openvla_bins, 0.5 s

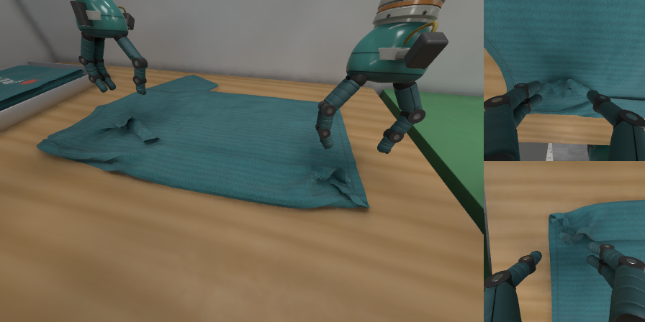R 184 -34 277, -5 88 48, -98 -14 16, 69, tips 0 -44 146, 12 42 147, -12 43 147. L -264 -168 380, -4 82 57, 97 16 -16, 69, tips 0 44 145, 12 -43 147, -12 -42 147. Base. Head 25 45. Camera 249, 0 -71 -71

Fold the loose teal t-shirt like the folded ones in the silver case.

126 121 120 151 131 125 141 128 128 128 128 128 128 128 128 128 131 119 122 169 133 123 141 128 128 128 128 128 128 128 128 128 128 128 128 128 128
